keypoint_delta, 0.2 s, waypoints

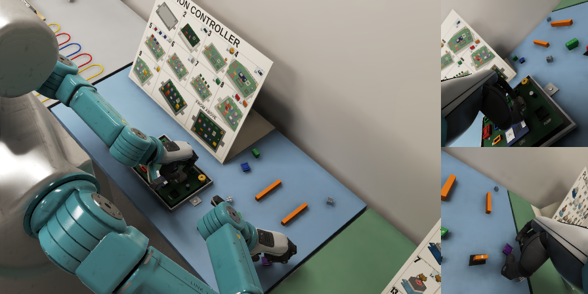R 119 1098 560, 3 100 1, 100 -3 6, 23, tips 16 21 106, 17 73 107, 6 43 75. L -84 1090 789, 4 100 5, -76 6 -64, 4, tips 18 -32 107, 18 -58 109, 6 -45 63. Base. Camera 1917, 1 78 63, 100 -1 0

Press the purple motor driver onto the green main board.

R500500500t500500500i499500500m500500500 L499500501503499503497499497t500496498i502509495m500500500
